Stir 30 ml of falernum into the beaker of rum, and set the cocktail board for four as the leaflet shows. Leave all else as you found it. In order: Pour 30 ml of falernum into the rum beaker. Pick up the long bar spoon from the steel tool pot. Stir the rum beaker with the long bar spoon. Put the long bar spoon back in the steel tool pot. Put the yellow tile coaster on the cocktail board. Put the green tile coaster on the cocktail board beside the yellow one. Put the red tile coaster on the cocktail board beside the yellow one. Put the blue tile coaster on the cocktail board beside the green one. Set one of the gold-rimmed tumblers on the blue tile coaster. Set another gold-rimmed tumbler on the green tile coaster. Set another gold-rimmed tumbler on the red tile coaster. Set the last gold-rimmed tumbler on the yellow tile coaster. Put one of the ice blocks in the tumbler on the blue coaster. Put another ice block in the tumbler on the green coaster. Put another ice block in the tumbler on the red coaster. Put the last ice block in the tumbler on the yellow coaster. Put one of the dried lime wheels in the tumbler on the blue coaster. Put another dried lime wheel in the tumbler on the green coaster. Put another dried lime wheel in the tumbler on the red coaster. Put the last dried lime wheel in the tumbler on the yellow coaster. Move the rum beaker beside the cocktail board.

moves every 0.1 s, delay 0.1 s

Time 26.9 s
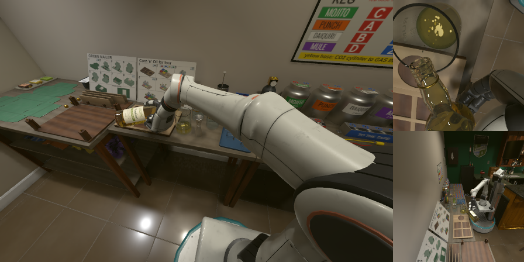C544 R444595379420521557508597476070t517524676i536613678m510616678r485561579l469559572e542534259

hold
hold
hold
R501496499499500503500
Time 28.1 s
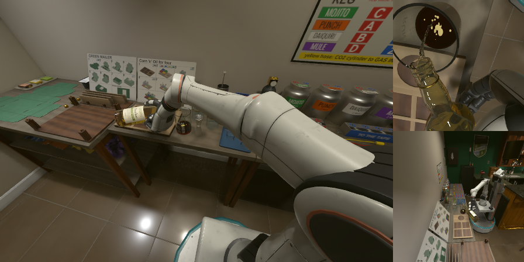C544 R444595379420520556507597475070t517524676i536613678m510616678r485561579l469559572e542534259

hold
hold
R501497499500500502500
hold
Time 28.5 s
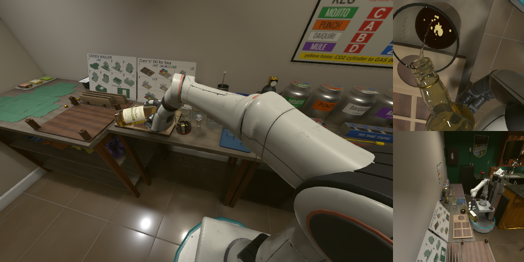C544 R444595379420520556507597475070t517524676i536613678m510616678r485561579l469559572e542534259

hold
R501496499500500502500
hold
hold
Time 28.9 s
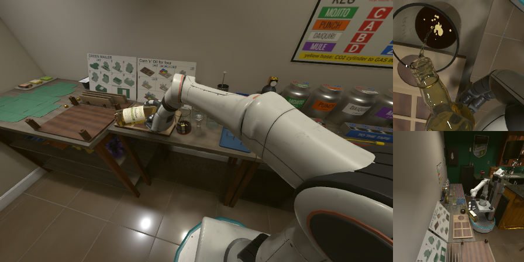C544 R444595379420520556506597475070t518524676i536613678m510616678r485561579l469559572e542534259

hold
hold
hold
hold
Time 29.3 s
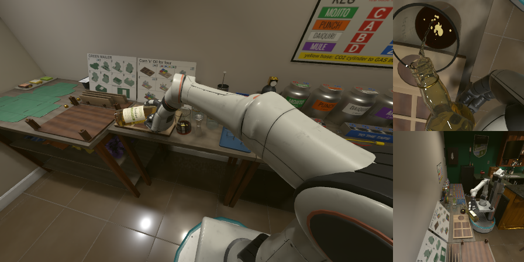C544 R444595379420520556506597475070t518524676i536613678m510616678r485561579l469559572e542534259

hold
hold
hold
hold
